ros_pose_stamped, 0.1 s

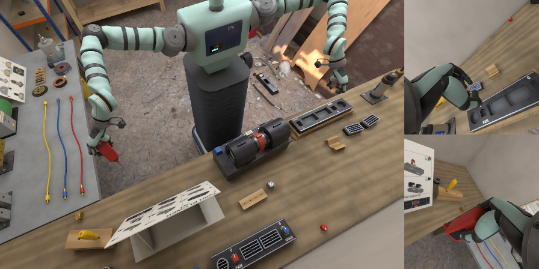R 358 -652 328, 0 0 -100, 36 -93 0, 36, tips 11 14 104, 17 62 105, 4 63 105. L 468 380 240, 0 0 -100, -99 -17 1, 9, tips 14 -24 91, 15 -55 91, 5 -37 62. Base. Camera 876 -418 992, -52 16 -84, 41 91 -8
right_pose: {position: {x: 0.3582, y: -0.6521, z: 0.3277}, orientation: {x: -0.983, y: -0.184, z: -0.002, w: 0.001}}
right_gripper: {position: 0.0361}
right_thumb: {thumb_x: 0.0110, thumb_y: 0.0139, thumb_z: 0.1044}
right_index: {index_x: 0.0166, index_y: 0.0623, index_z: 0.1054}
right_middle: {middle_x: 0.0038, middle_y: 0.0630, middle_z: 0.1054}
left_pose: {position: {x: 0.4682, y: 0.3797, z: 0.2403}, orientation: {x: 0.765, y: -0.644, z: -0.002, w: 0.002}}
left_gripper: {position: 0.0089}
left_thumb: {thumb_x: 0.0141, thumb_y: -0.0241, thumb_z: 0.0910}
left_index: {index_x: 0.0145, index_y: -0.0548, index_z: 0.0915}
left_middle: {middle_x: 0.0050, middle_y: -0.0365, middle_z: 0.0621}
base: {forward: 0.0000, left: 0.0000, turn_left: 0.000}

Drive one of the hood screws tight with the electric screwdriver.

right_pose: {position: {x: 0.3735, y: -0.6186, z: 0.3310}, orientation: {x: -0.965, y: -0.261, z: -0.002, w: 0.001}}
right_gripper: {position: 0.0211}
right_thumb: {thumb_x: 0.0140, thumb_y: 0.0409, thumb_z: 0.0974}
right_index: {index_x: 0.0165, index_y: 0.0443, index_z: 0.1005}
right_middle: {middle_x: 0.0039, middle_y: 0.0530, middle_z: 0.1027}
left_pose: {position: {x: 0.4681, y: 0.3798, z: 0.2403}, orientation: {x: 0.765, y: -0.644, z: -0.001, w: 0.002}}
left_gripper: {position: 0.0092}
left_thumb: {thumb_x: 0.0142, thumb_y: -0.0243, thumb_z: 0.0910}
left_index: {index_x: 0.0142, index_y: -0.0543, index_z: 0.0913}
left_middle: {middle_x: 0.0048, middle_y: -0.0369, middle_z: 0.0619}
base: {forward: 0.0000, left: 0.0002, turn_left: 0.000}
